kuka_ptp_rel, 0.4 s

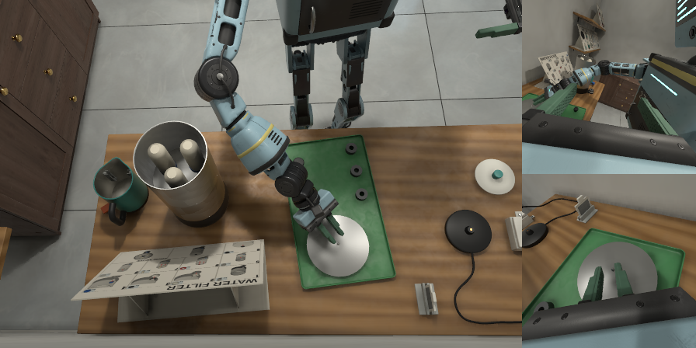R joints 80 29 -108 63 -124 6 34, 657 -155 62, 66 45 -60, 55 -83 -2, 21. L joints 38 47 -1 123 -48 73 -30, 324 181 470, -7 -99 -9, -99 6 12, 110. Torso joints 512. Base. Camera 869 -331 1148, -37 1 -93, 18 98 -6

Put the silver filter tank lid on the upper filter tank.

R: PTP_REL {A1 1.10, A2 -2.11, A3 -3.92, A4 -2.91, A5 3.09, A6 -2.18, A7 -0.19}
L: PTP_REL {A1 0.02, A2 -0.01, A3 0.00, A4 -0.07, A5 0.01, A6 0.04, A7 -0.03}
